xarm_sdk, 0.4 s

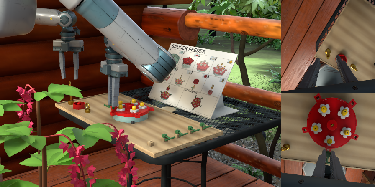R 473 -169 819, -6 1 -100, -38 -93 1, 13. L 571 132 876, 0 0 -100, 31 -95 0, 49. Camera -816 -1031 1292, 84 48 -27, 50 -87 0
right.set_servo_cartesian([473.0, -168.9, 819.5, 179.5, 3.2, -22.3])
right.set_gripper_position(86)
left.set_servo_cartesian([571.1, 131.5, 875.8, 179.8, 0.0, 18.2])
left.set_gripper_position(327)

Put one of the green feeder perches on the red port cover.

right.set_servo_cartesian([471.6, -168.2, 809.7, 179.8, 1.2, -22.3])
right.set_gripper_position(0)
left.set_servo_cartesian([571.2, 131.3, 875.7, 179.8, 0.0, 18.2])
